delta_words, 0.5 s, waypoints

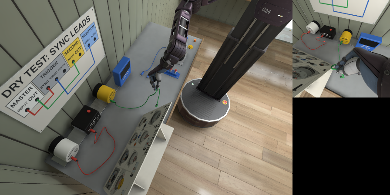R 74 630 410, 9 78 -61, -84 40 38, 0, tips 11 32 105, 20 38 104, 3 42 106, -8 36 47, -18 35 43. Base. Camera 1644, 4 87 49, 100 -5 0

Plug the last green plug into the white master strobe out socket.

R right 3 down 19 away 9t503518494i497495498m502491495r500500500l500500500 B500500500
